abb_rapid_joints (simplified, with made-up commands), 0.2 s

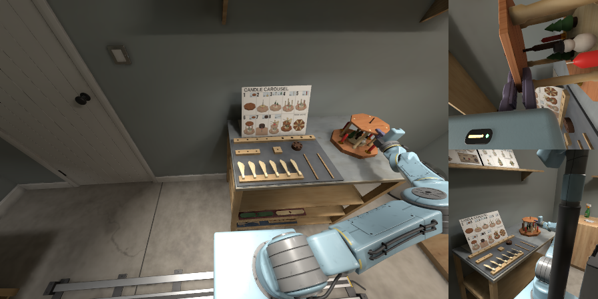R joints 81 78 53 53 -105 -43 -24, 571 -631 151, 99 -11 0, 0 0 -100, 9. Torso joints 493. Base. Camera 19 181 660, 68 -3 -73, -5 -100 0
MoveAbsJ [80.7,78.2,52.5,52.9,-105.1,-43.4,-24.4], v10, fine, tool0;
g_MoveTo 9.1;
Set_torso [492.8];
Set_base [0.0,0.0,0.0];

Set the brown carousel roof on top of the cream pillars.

MoveAbsJ [80.7,78.2,52.5,52.9,-105.2,-43.4,-24.6], v10, fine, tool0;
g_MoveTo 0.1;
Set_base [0.0,-0.1,0.0];
